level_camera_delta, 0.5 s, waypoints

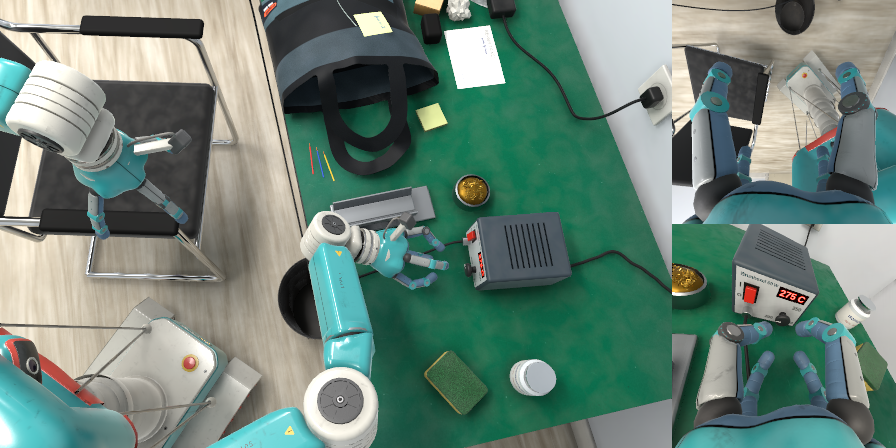R 181 912 205, 91 40 -10, -24 33 -91, 38, tips 0 -26 123, 26 0 123, 0 26 123, -26 0 123. L -265 660 249, 0 100 0, 84 0 -54, 126, tips 0 73 123, 73 0 123, 0 -73 123, -73 0 123. Camera 982, 0 96 29, 100 0 0

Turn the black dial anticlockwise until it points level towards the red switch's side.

R468481505500500500501t500500500i500500500m500500500r499500500 L500500500500500500500
